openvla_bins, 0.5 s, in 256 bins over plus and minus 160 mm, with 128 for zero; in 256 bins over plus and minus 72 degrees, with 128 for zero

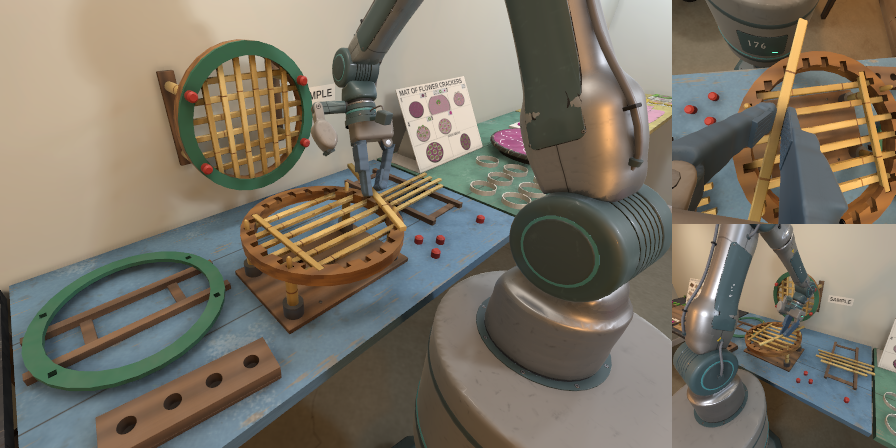R 71 -70 714, 13 99 6, -96 14 -24, 12. Base. Camera 516, 0 -84 -54

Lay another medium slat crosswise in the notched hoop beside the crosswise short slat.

35 162 98 127 98 109 0 128 128 128
